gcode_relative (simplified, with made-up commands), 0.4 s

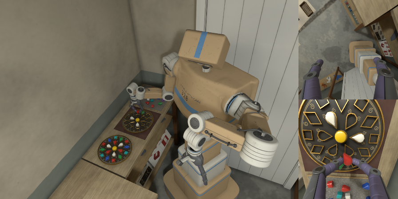R 221 -511 815, -1 0 -100, 53 -85 0, 18, tips 0 -18 145, 0 16 146. L 313 264 1110, 0 0 -100, 0 -100 0, 126, tips 0 75 146, 0 -74 147. Base. Camera 662 647 2001, -33 -68 -66, -84 52 -12

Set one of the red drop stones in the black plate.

T1 G91 G1 X7.1 Y2.3 Z-3.1 A0.4 B0.2 C-1.5 S3.2
